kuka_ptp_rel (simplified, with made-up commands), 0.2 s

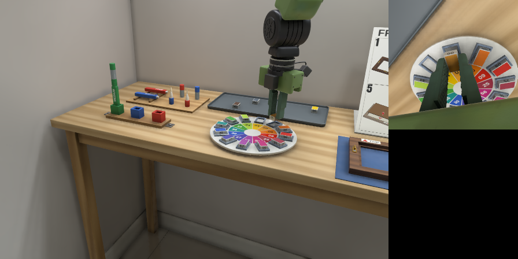R joints -3 46 102 0 31 69, 869 40 33, 0 0 -100, -92 -40 0, 18. Torso joints 621. Base. Camera 136 429 361, 89 -19 -41, -21 -98 0

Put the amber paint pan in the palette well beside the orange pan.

PTP_REL {A1 -0.07, A2 0.26, A3 0.11, A4 0.00, A5 -0.35, A6 0.07}
GRIP(13.0)
